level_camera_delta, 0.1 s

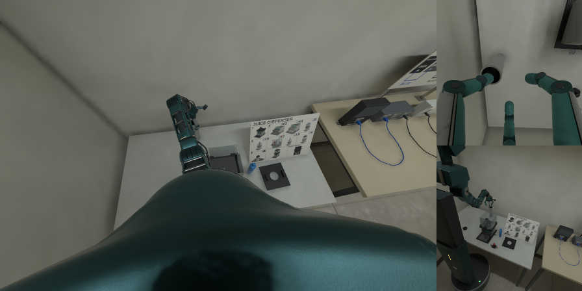R -157 699 519, 0 100 0, -32 0 -95, 65, tips 0 -41 152, 35 20 152, -35 20 152. Base. Camera 929, 0 88 47, 100 0 0

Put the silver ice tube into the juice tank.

R500497497500500500501t500500500i500501500m500501500 B537500497
